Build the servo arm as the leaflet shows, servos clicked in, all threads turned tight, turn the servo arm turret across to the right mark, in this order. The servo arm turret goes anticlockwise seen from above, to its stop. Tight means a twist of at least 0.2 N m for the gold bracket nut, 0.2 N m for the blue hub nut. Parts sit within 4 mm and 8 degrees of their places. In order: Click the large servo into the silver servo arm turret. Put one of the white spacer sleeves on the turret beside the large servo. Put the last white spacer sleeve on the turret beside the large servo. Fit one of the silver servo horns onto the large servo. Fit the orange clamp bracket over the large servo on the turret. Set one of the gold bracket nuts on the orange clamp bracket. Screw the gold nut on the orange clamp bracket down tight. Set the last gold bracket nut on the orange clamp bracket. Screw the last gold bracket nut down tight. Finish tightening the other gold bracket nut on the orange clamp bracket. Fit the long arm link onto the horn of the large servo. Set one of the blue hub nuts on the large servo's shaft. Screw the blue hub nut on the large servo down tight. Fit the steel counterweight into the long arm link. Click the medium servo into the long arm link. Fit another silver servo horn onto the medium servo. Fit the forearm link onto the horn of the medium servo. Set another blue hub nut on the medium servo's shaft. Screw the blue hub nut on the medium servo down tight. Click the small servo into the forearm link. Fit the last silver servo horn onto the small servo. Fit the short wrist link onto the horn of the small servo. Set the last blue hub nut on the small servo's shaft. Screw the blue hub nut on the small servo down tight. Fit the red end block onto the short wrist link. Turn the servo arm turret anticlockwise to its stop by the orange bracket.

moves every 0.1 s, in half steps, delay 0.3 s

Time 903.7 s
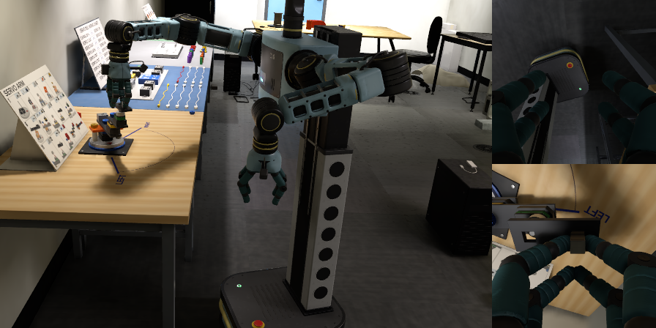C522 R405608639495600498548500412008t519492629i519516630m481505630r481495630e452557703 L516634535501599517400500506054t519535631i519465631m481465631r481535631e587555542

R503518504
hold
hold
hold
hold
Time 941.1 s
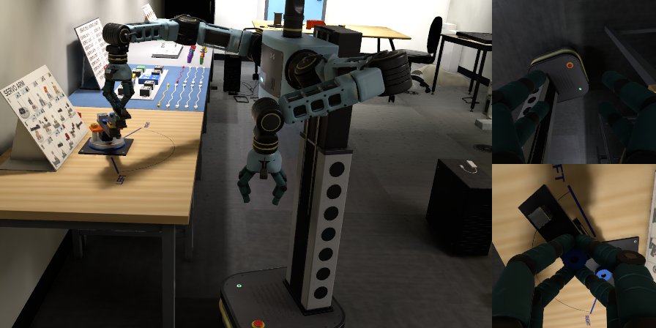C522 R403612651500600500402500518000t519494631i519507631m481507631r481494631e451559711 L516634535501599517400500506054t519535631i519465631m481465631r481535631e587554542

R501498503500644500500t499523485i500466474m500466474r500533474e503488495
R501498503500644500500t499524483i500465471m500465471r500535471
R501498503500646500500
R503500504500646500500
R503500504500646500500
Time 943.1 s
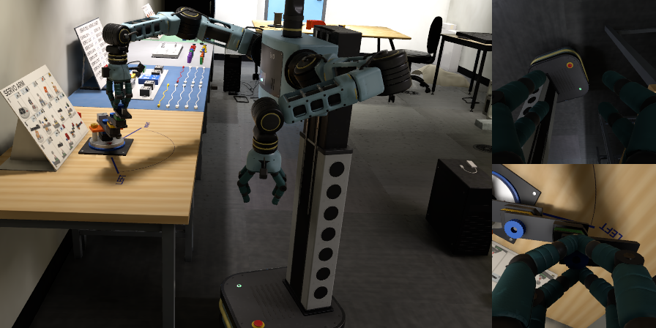C522 R403612651500600500552500415000t519499629i519507631m481507632r481501628e452552710 L516634535501599517400500506054t519535631i519465631m481465631r481535631e587554542

R504498502498568499500i500461469
Rm500459467
hold
R502498501500504500500
hold
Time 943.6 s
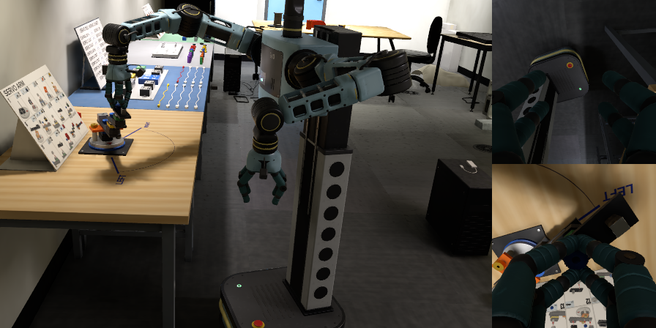C522 R403613651500600500476500403000t519499629i519507632m481509633r481501628e453549709 L516634535501599517400500506054t519535631i519465631m481465631r481535631e587554542

hold
hold
R504496502t499520487i500464473m500462471r500527478
R504496502499494502500t499507495i500479486m500477485r500513491
R504496502499472502500t499493501i500499497m500497496r500493501
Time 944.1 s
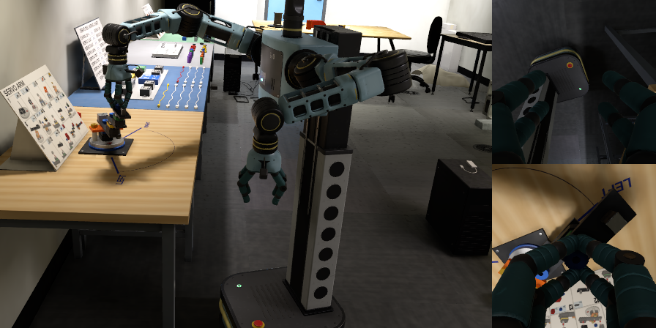C522 R403613651500600500466500406000t519499629i519507632m481509633r481501628e453549709 L516634535501599517400500506054t519535631i519465631m481465631r481535631e587554542

R504498502500444500500t500488502i500507499m500505498r500486503
R503498504500408500500m500505499r500487503
R500500504500382500500t500492502r500490502
R500502504500364500500t500497501i500502501r500495501
R501502503500358500500r500498500
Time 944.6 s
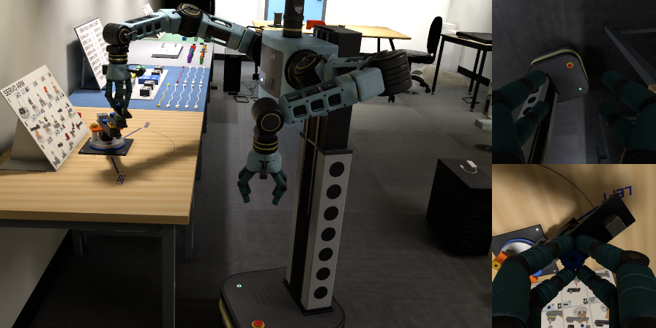C522 R403612651500600500484500401004t519490630i519510630m481511631r481492630e453549710 L516634535501599517400500506054t519535631i519465631m481465631r481535631e587554542

R502500501502356501500
R504498502502356501500
R503498504500354500500
R503498504500354500500
R501500503500354500500
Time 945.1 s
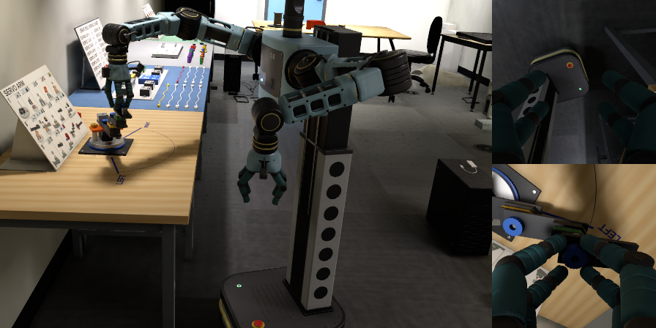C522 R403612651500600500571500430012t519485631i519514631m481514631r481486631e452552710 L516634535501599517400500506054t519535631i519465631m481465631r481535631e587554542

R501500503499356502500
R501498503499356502500e499504502
R503500504499356502500
R503498504500354500500
R504500502500354500500
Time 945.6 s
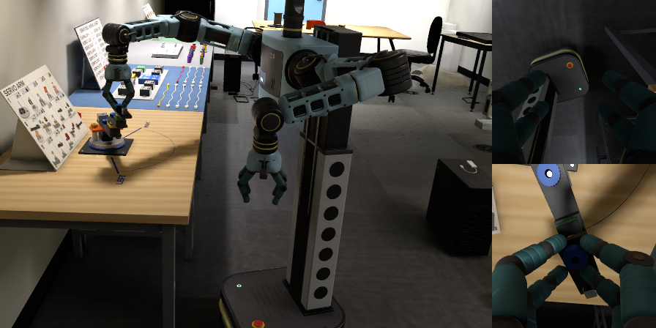C522 R403612651500600500599500515012t519485631i519514631m481514631r481485631e452555711 L516634535501599517400500506054t519535631i519465631m481465631r481535631e587554542

R502500501500354500500
R501500503500356500500
R501498503500356500500
R503498504499356502500
R501498503499356502500
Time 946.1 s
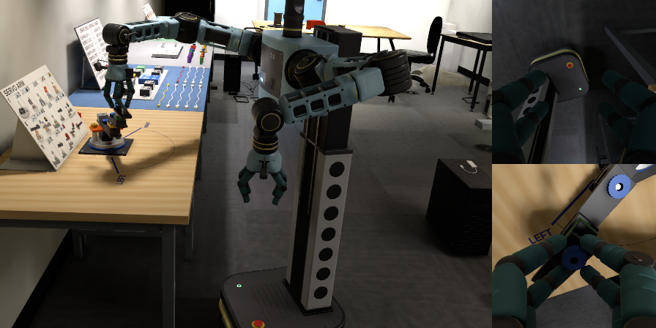C522 R403612651500600500529500596012t519485631i519514631m481514631r481485631e451556711 L516634535501599517400500506054t519535631i519465631m481465631r481535631e587554542

R503500504499354502500
R501500503500354500500
R503500504500358500500e499502497
R501500503500374500500
R501498503500396500500
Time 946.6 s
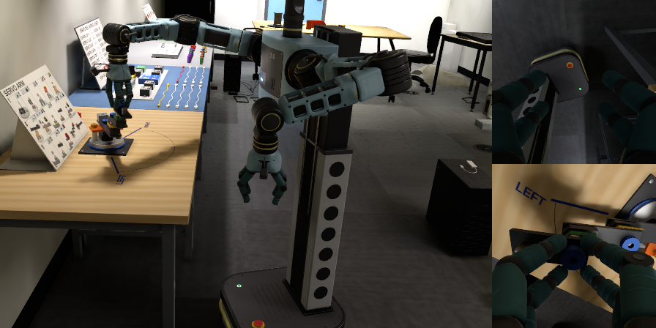C522 R403612651500600500434500575012t519485631i519514631m481514631r481485631e451558712 L516634535501599517400500506054t519535631i519465631m481465631r481535631e587554542

R503498504500432500500
R503498504500464500500
hold
hold
hold
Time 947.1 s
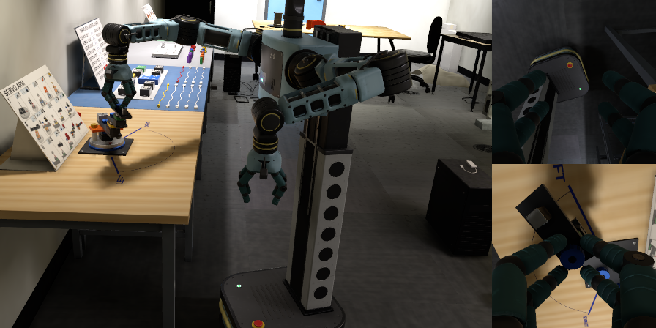C522 R403612651500600500400500509012t519485631i519514631m481514631r481485631e451559712 L516634535501599517400500506054t519535631i519465631m481465631r481535631e587554542

hold
R502500501t500505500i500495500m500495500r500505500
hold
Rt500505500i500494500m500495500
Rt500505500i500494500m500495500r500505500
R501500503t500505500i500495500m500495500r500505500
Rt500504500m500495500r500505500
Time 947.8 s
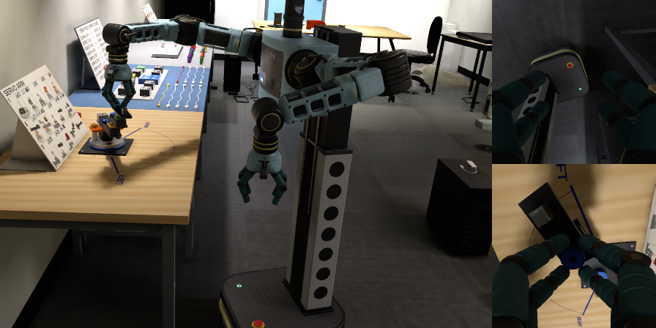C522 R403612651500600500400500506006t519489631i519511631m481511631r481489631e451559712 L516634535501599517400500506054t519535631i519465631m481465631r481535631e587554542

Rt500505497i500492496m500493497r500507497
Rt500517491i500475486m500477487r500523487
Rt500526484i500463473m500465474r500535474
Rt499527482i500461468m500463470r500537470
R504498502500514500500i500462469m500464471r500537471
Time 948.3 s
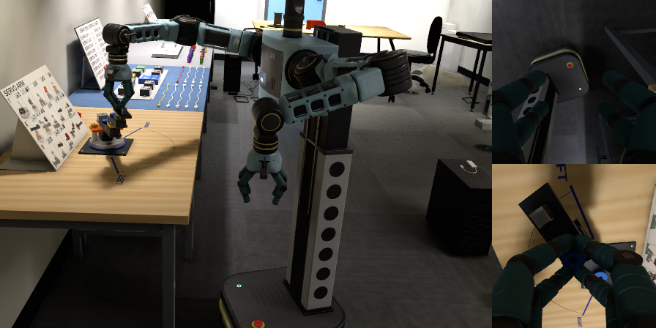C522 R403612651500600500400500506000t519494631i519506631m481506631r481493631e451559712 L516634535501599517400500506054t519535631i519465631m481465631r481535631e587554542

R502498501500540500500
R502498501500576500500t500524484
R501500503500608500500
R503500504500628500500
R503500504500640500500t499522485
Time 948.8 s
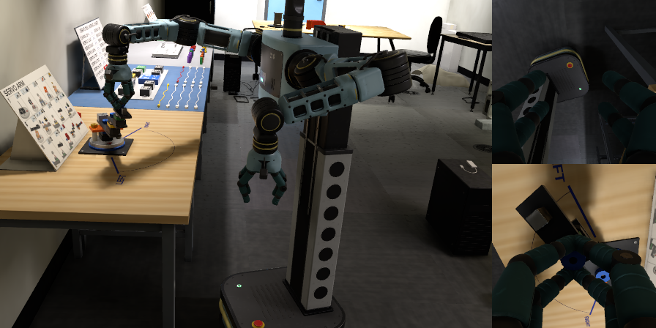C522 R403613651500600500402500518000t519497629i519504631m481504630r481495630e451559712 L516634535501599517400500506054t519535631i519465631m481465631r481535631e587554542

R503498504500644500500
R501498503500646500500i500462468e503488495
R502498501500646500500
R502498501499644502500
R502500501499644502500
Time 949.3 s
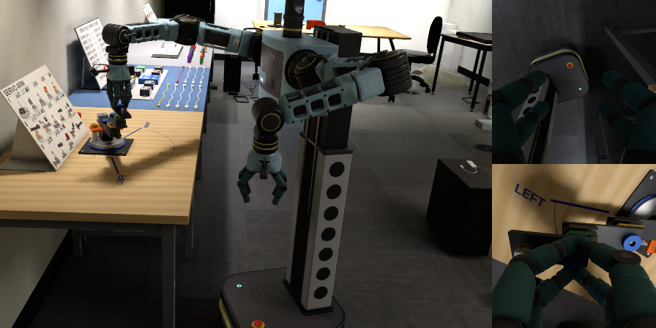C522 R403613651500600500454500589000t519499629i519505632m481504630r481495630e451558711 L516634535501599517400500506054t519535631i519465631m481465631r481535631e587554542

R503500504500646500500i500460467r500535472
R503498504500646500500m500467472r500534472
R503498504500646500500
R501498503500646500500
R501500503500646500500
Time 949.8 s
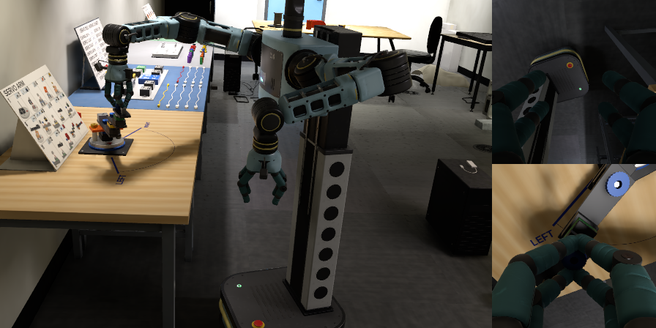C522 R403613651500600500552500586000t519499628i519507632m481502630r481496630e451556711 L516634535501599517400500506054t519535631i519465631m481465631r481535631e587554542

R501500503500644500500e504488493
R503500504500644500500
R503498504500644500500
R503498504500646500500
R501498503498646499500
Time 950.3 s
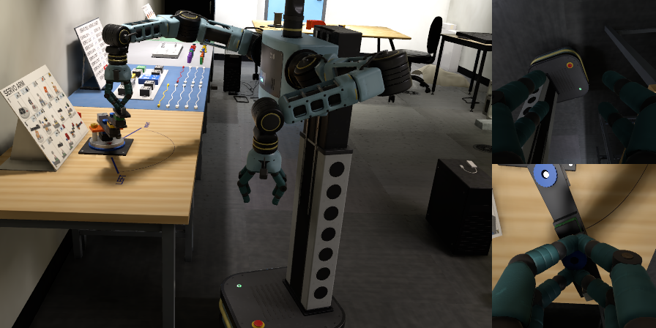C522 R403613651500600500600500500000t519499628i519507632m481503630r481496630e452555711 L516634535501599517400500506054t519535631i519465631m481465631r481535631e587554542

R501498503498646499500
R503498504499646502500
R504498502500646500500
R504500502500636500500
R502500501500618500500e507488492
